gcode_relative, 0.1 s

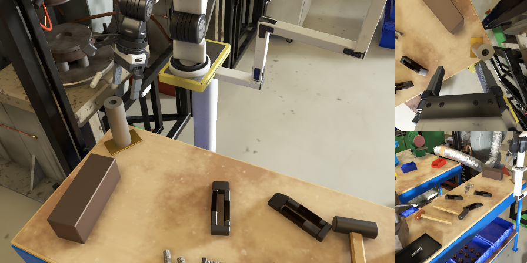R 443 -8 240, 30 -14 -94, -43 -90 0, 68. Camera 950 411 726, -64 -29 -71, -40 91 -2

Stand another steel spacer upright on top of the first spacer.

M2
